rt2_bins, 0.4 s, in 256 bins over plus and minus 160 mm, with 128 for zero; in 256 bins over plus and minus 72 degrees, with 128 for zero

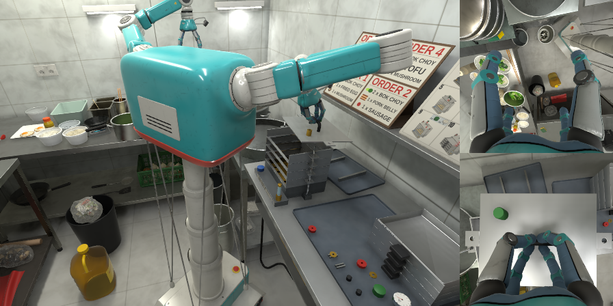R 362 -303 342, 30 -28 -91, -95 -8 -29, 10, tips 0 -9 121, 10 0 122, 0 14 122, -14 0 122. L 397 415 536, 0 0 -100, 0 -100 0, 126, tips 0 73 123, 73 0 123, 0 -73 123, -73 0 123. Base. Camera -541 -649 746, 65 56 -52, 65 -76 -2

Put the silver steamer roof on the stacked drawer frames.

0 119 193 106 124 123 138 255 128 128 128 129 129 128 128 128 128 128 129 127 128 128 128 128 128 128 0 128 128 128 128 128 128 128 128 128 128 128 128 128 128 128
